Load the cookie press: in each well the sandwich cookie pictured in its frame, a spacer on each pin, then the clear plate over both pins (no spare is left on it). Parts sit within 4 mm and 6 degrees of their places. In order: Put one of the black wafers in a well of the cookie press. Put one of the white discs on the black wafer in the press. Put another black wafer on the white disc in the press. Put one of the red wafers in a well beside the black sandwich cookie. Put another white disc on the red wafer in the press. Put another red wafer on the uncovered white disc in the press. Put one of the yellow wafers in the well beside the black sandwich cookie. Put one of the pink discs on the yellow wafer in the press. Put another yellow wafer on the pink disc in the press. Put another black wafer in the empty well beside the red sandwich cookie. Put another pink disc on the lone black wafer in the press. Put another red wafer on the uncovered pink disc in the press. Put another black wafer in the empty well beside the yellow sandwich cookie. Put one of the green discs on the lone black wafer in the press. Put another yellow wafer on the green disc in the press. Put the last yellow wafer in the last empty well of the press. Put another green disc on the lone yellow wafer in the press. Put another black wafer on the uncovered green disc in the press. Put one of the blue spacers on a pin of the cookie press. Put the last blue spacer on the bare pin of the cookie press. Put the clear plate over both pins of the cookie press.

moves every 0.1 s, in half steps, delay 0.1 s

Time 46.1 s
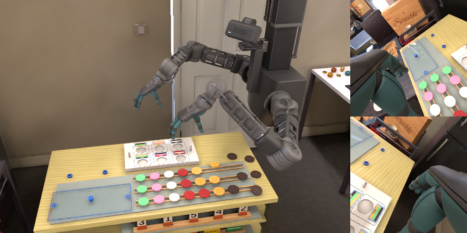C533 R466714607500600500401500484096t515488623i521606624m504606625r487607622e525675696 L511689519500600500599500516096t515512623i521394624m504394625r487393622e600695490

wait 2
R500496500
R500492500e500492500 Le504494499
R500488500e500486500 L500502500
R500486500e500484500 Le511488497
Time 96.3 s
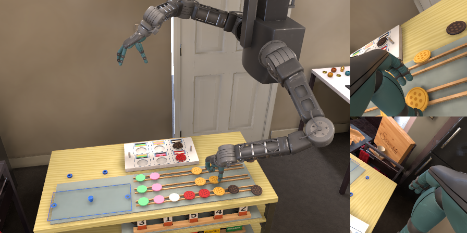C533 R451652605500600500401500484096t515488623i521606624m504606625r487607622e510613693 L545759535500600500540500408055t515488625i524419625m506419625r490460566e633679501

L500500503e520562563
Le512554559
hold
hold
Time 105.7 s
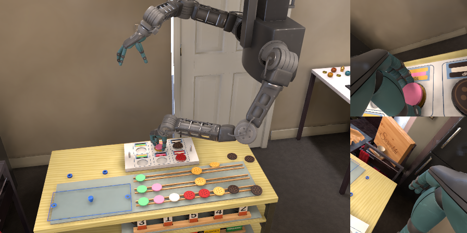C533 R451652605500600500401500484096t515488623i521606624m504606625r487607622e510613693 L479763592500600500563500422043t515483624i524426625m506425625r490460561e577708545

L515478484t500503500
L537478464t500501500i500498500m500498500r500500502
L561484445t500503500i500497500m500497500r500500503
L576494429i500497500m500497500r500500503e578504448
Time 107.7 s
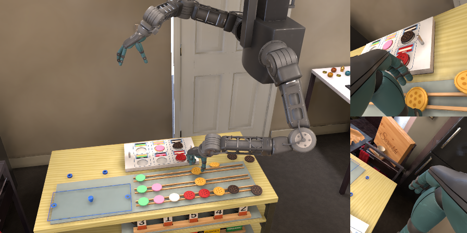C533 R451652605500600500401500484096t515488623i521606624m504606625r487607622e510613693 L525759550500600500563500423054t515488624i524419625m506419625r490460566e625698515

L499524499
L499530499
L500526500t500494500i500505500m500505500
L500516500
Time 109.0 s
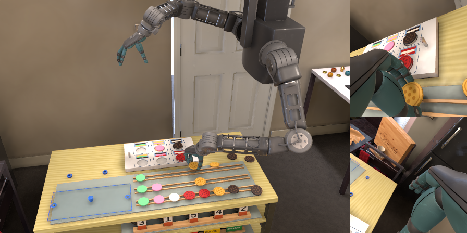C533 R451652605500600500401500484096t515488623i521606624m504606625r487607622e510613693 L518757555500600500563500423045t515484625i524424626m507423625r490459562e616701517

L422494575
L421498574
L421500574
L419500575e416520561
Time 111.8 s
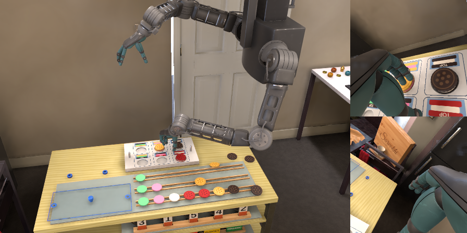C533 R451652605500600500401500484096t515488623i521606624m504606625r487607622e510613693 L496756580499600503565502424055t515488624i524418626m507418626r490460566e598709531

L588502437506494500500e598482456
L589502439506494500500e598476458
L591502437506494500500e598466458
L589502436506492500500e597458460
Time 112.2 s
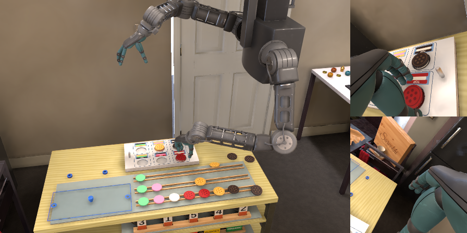C533 R451652605500600500401500484096t515488623i521606624m504606625r487607622e510613693 L513756569499600506568505427055t515488624i524418626m507418626r490460566e614706524

L589500436507492498500e595450464
L591500437507494498500e593444470
L591502437507494498500
L591502437507492501500
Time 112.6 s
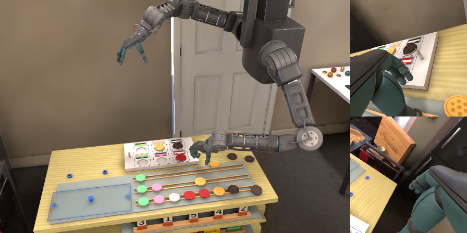C533 R451652605500600500401500484096t515488623i521606624m504606625r487607622e510613693 L534755555499599512572509431055t515488624i524418626m507418626r490460566e639692515

L591502437507492501500
L592502436506492500500e581446511
L591502437507494498500e574456524
L592502439507494498500
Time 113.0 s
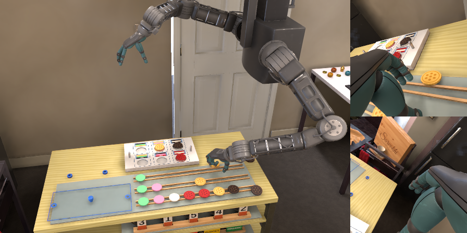C533 R451652605500600500401500484096t515488623i521606624m504606625r487607622e510613693 L551756543497599516575513435055t515488624i524418626m507418626r490460566e653683515

L591502437506494500500
L591502437506492500500e558492567
L591502440507494498500e548518591
L589504445507494498500e532532594
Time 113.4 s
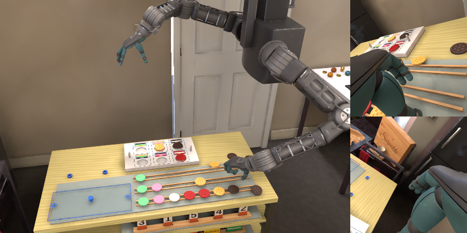C533 R451652605500600500401500484096t515488623i521606624m504606625r487607622e510613693 L572756528495598521578517440055t515488624i524418626m507418626r490460566e669678530

L582506446504496499500e516532579
L573512453504496499500e503532561
L549520469e491532541
L525524483501498499500e489524520
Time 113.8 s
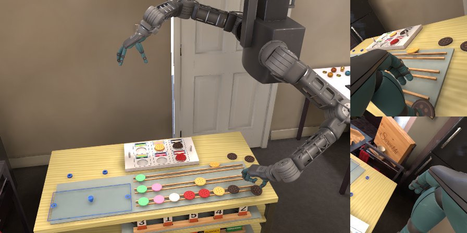C533 R451652605500600500401500484096t515488623i521606624m504606625r487607622e510613693 L588757517495597524580519443055t515488624i524418626m507418626r490460566e670684544

L508518494501500499500e493512504
L503506497
hold
hold
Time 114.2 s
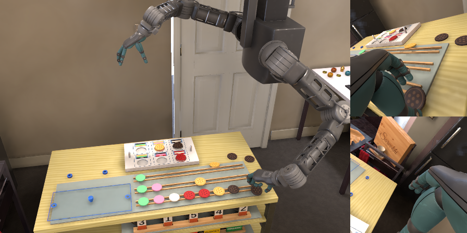C533 R451652605500600500401500484096t515488623i521606624m504606625r487607622e510613693 L591760516495597525581519444055t515488624i524418626m507418626r490460566e669686544

L499498501499502501500
L500496500499508501500
L499494499499516504500
L497492497500524506500
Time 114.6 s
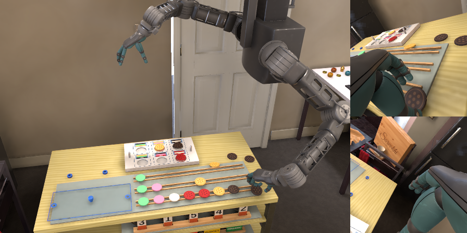C533 R451652605500600500401500484096t515488623i521606624m504606625r487607622e510613693 L590759516495597525578519440055t515488624i524418626m507418626r490460566e669686543

L494494497499528507500
L493498496499532507500
L494504497499532507500
L496506496499530507500
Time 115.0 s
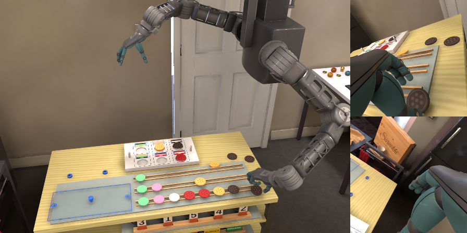C533 R451652605500600500401500484096t515488623i521606624m504606625r487607622e510613693 L589759515495597525563522425055t515488624i524418626m507418626r490460566e666686536

L499508499499524507500
L500506500499518504500
L501504501500510503500
L500502500500504500500
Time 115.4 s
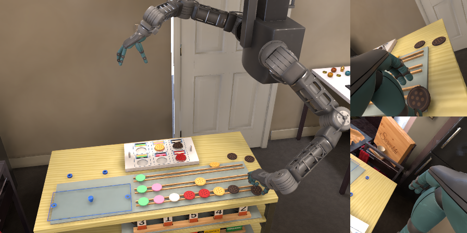C533 R451652605500600500401500484096t515488623i521606624m504606625r487607622e510613693 L589760515495597525549524416055t515488624i524418626m507418626r490460566e663686532

hold
hold
L499512504
L500524508
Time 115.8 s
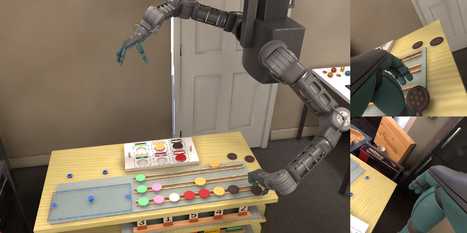C533 R451652605500600500401500484096t515488623i521606624m504606625r487607622e510613693 L589760515496597525548524416055t515488624i524418626m507418626r490460566e663687532

L500528508
L502524507t500495500i499505500m500506500
L499516504
Lt500495500i500505500m500506500
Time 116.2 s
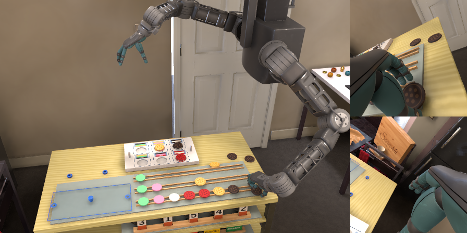C533 R451652605500600500401500484096t515488623i521606624m504606625r487607622e510613693 L589766517496597525548524416051t515486624i524421626m507421626r490460566e662689533

L500502500t500501500m500501500
L500498500t500496499i500502499m500502499r500500499
L499484501r500500497
L492468503t500495500i500502500
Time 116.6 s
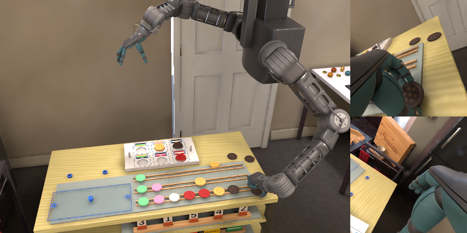C533 R451652605500600500401500484096t515488623i521606624m504606625r487607622e510613693 L589766517495597525548524416047t515485624i524424626m507423626r490460566e662689533

L465464516m500503500r500500497
L434468531499498499500r500499498
L409480543497498500500r500499498
L399490547494496500500
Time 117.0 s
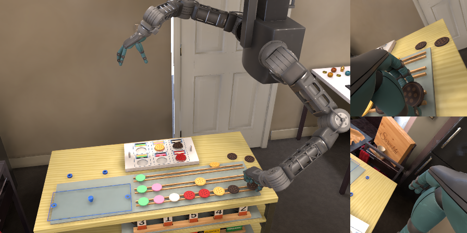C533 R451652605500600500401500484096t515488623i521606624m504606625r487607622e510613693 L582760520496597524549523416046t515484624i524424626m507424626r490459562e661689532

L396498550493496499500
L396500550493496499500
L396498550494496500500
L396498550493494499500
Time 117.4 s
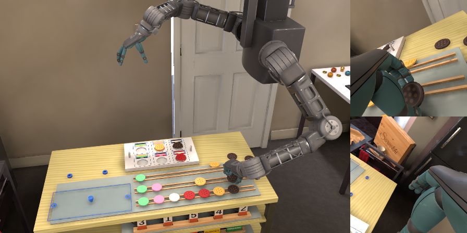C533 R451652605500600500401500484096t515488623i521606624m504606625r487607622e510613693 L561758530497598520551519416046t515485625i524424626m507424626r490459561e652695530

L396500550493494499500
L396500550493494499500
L396498550493494499500
L398498551492494500500
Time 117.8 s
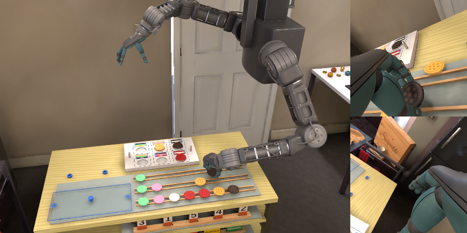C533 R451652605500600500401500484096t515488623i521606624m504606625r487607622e510613693 L539758541497599515555514418046t515485625i524424626m507424626r490459561e637703528

L398498551492494500500
L398500551493494499500
L398500551493496499500
L398498551493496499500e400518532
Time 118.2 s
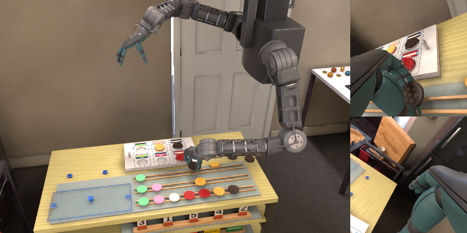C533 R451652605500600500401500484096t515488623i521606624m504606625r487607622e510613693 L517758551498600509559508419046t515484625i524424626m507424626r490459561e618709530

L398498551493494499500e400514537
L398500551493494499500e400506537
L405504547493496499500e407498536
L416508541494498500500
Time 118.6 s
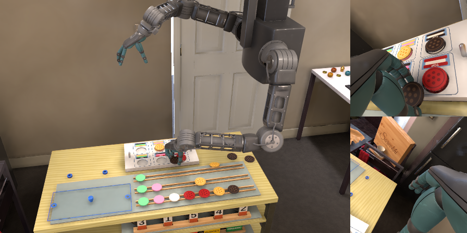C533 R451652605500600500401500484096t515488623i521606624m504606625r487607622e510613693 L493759563500600503562502422046t515484625i524424626m507424626r490459561e592711538

L441518529496498501500
L468524516497498500500
L492518506
L499506501
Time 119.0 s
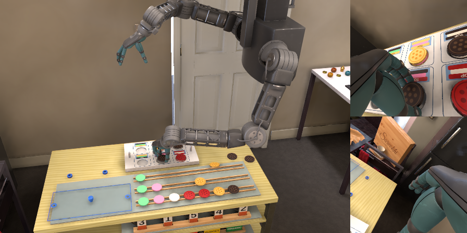C533 R451652605500600500401500484096t515488623i521606624m504606625r487607622e510613693 L483762568500600500563500422046t515484625i524424626m507424626r490459561e584710542

hold
hold
L499500499
L497498497t501496500m500501500
L497500497t500499500i500501500
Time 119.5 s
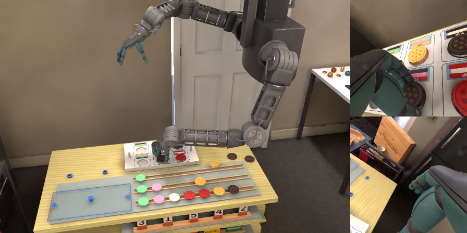C533 R451652605500600500401500484096t515488623i521606624m504606625r487607622e510613693 L482762568500600500563500422046t515485625i524424626m507424626r490459561e584710542

Lt500501500i500499500m500499500
Lt500503500i500497500m500497500
Lt500504500i500495500m500495500
L500490494t500504500
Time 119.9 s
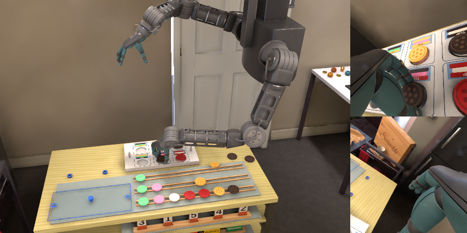C533 R451652605500600500401500484096t515488623i521606624m504606625r487607622e510613693 L482762568500600500563500422051t515487625i524421626m507422626r490459561e583710542

L498480482t500501500
L495478453500502500500i500498500m500498500r500500502
L493484427500504500500r500501503
L492490404500504500500r500501504
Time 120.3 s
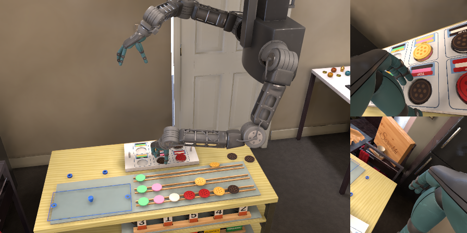C533 R451652605500600500401500484096t515488623i521606624m504606625r487607622e510613693 L481759561500600500562500422055t515489625i524419626m507419626r490459562e583709540

L491494397500506500500
L491498394500506500500r500500502
L491498394500506500500m499500500
L492500401500504500500i500501500
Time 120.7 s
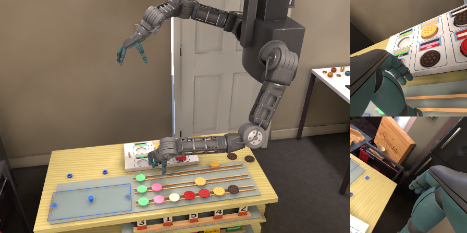C533 R451652605500600500401500484096t515488623i521606624m504606625r487607622e510613693 L479758540500600500559500419056t515488625i524418626m507418626r490460565e579704532

L494502414500504500500
L495508439500504500500
L496512460
L500508483499502499500
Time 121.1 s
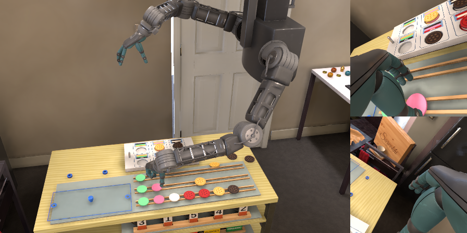C533 R451652605500600500401500484096t515488623i521606624m504606625r487607622e510613693 L478759523500600501557501418055t515488625i524419626m506418626r490460566e572697526

L500502494
L500500500
hold
L500504500
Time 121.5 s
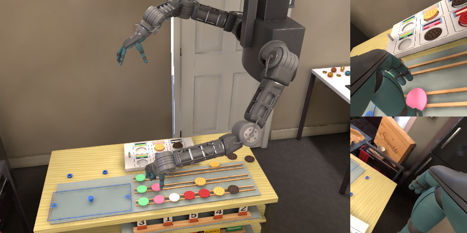C533 R451652605500600500401500484096t515488623i521606624m504606625r487607622e510613693 L478759522500600500556500417055t515488625i524419626m506418626r490460566e572697526

L499514499
L496526499
L497528500
L499524499t500494500i500505500m500506500
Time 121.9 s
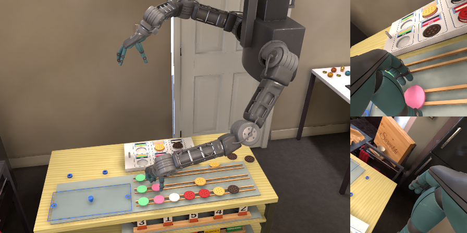C533 R451652605500600500401500484096t515488623i521606624m504606625r487607622e510613693 L477764522500600500556500417055t515488625i524419626m506418626r490460566e570696527

L499514499t500489500m500511500
L500508500i500506500m500506500
Lt500496500i500506500m500505500
L501498501t500498499i499502499m500502499
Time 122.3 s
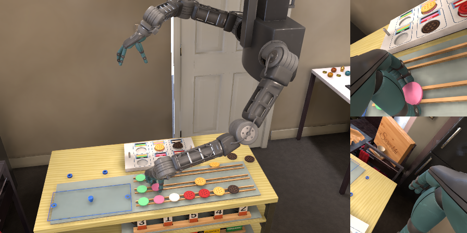C533 R451652605500600500401500484096t515488623i521606624m504606625r487607622e510613693 L477766522500600500556500417042t515481625i524424626m506425626r490460566e569696527

L501484504t500497499m500503499r500500498
L502470510t500494499i499502500m500504499r500500497
L502466538500498500500
L504470571500496500500i500503500r500500497
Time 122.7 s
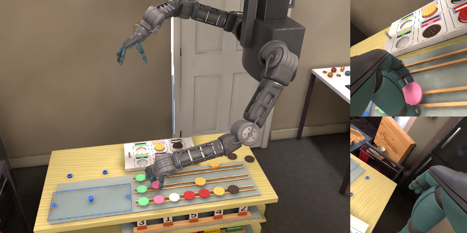C533 R451652605500600500401500484096t515488623i521606624m504606625r487607622e510613693 L477761525500600500557500418041t515482624i523426626m506426626r490460563e572698527

L510482599500494500500
L512492609500494500500
L511498613501494501500
L511500613501494501500e525532543
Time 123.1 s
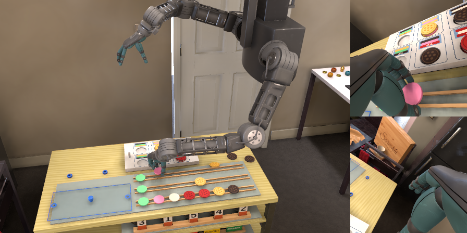C533 R451652605500600500401501484096t515488623i521606624m504606625r487607622e510613693 L480758544500600500559500420041t515482624i524426626m506426626r490460561e578703531

L511504604e519528546
L510510593500496500500
L507518565500496500500
L504522537
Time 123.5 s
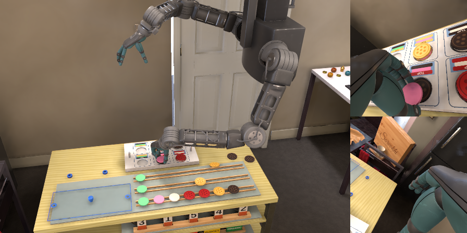C533 R451652605500600500401500484096t515488623i521606624m504606625r487607622e510613693 L482760565500600500562500422041t515482624i524426626m506426626r490460561e583709540

L502516513
L500506503
hold
hold
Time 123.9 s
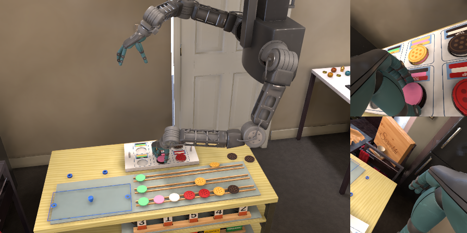C533 R451652605500600500401500484096t515488623i521606624m504606625r487607622e510613693 L482762568500600500563500422041t515482624i524426626m506426626r490460561e584710542

hold
L500500497500498500500t500496500i500501500m500502500r500499499
Lt500499500m500501500r500499500
L500502497500500500500t500501500i500499500m500499500r500501500
Lt500503500i500497500m500497500r500501501
L501500499t500504500i500495500m500495500
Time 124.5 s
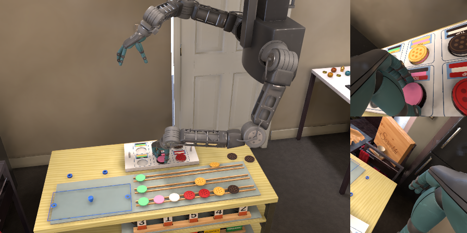C533 R451652605500600500401500484096t515488623i521606624m504606625r487607622e510613693 L482762568500600500563500423042t515483625i524426626m506426626r490459561e584710542

L503490494
L507480487m500496500
L519478463m500498500r500500502
L534484439t500502500i500497500m500497500r500500503
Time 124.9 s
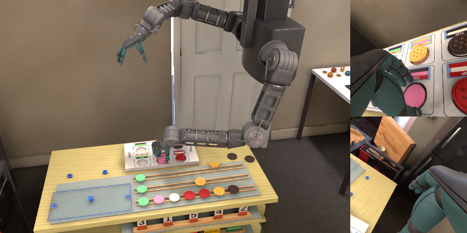C533 R451652605500600500401500484096t515488623i521606624m504606625r487607622e510613693 L483760566500600500563500422050t515486625i524421626m506421626r490460562e586710540

L547492420r500500503
L549496411r500500502
L551498410r500500502
L551498410
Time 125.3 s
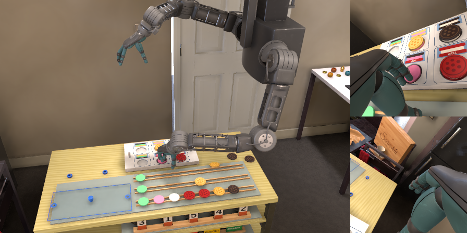C533 R451652605500600500401500484096t515488623i521606624m504606625r487607622e510613693 L493758549500600500563500422055t515488625i524419626m506418626r490460565e596708530

L551500410
L551498407e540486470
L552498408
L552500411
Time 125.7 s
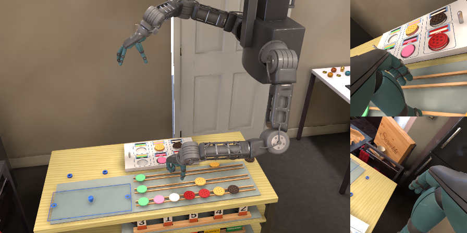C533 R451652605500600500401500484096t515488623i521606624m504606625r487607622e510613693 L503757529499600500563500422055t515488625i524418626m506418626r490460566e605705523

L546502417
L540504427
L529508447
L519510466
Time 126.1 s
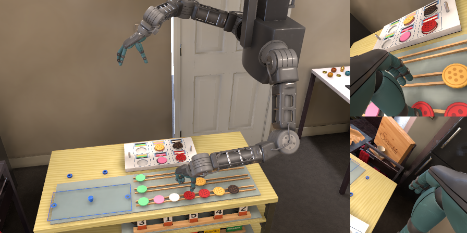C533 R451652605500600500401500484096t515488623i521606624m504606625r487607622e510613693 L513758513500600500563500422055t515488625i524418626m506418626r490460566e610702518

L508510486
L503504497
hold
hold
